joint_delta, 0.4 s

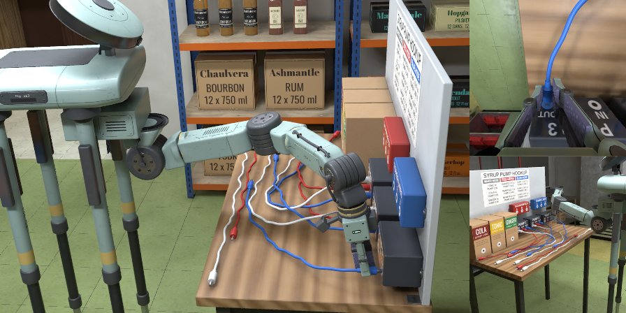R joints 7 105 92 61 -93 -90 -64, 782 -401 68, 21 -1 -98, 7 100 0, 17. Torso joints 608. Base. Camera 581 -1542 889, -6 90 -42, 100 5 -5

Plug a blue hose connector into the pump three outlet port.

R510494503471515512518483 B500500500
